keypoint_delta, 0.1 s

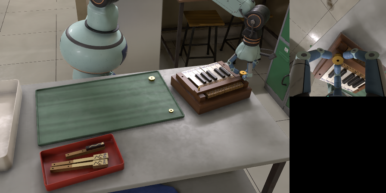R 408 726 1048, 0 100 0, -85 0 -53, 31, tips 0 -24 133, 20 12 133, -20 11 132. Base. Camera 818, 1 63 78, 100 -1 0

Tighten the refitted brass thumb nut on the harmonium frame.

R500500500482500512518500488t500500500i501500500m500500500 B500500500
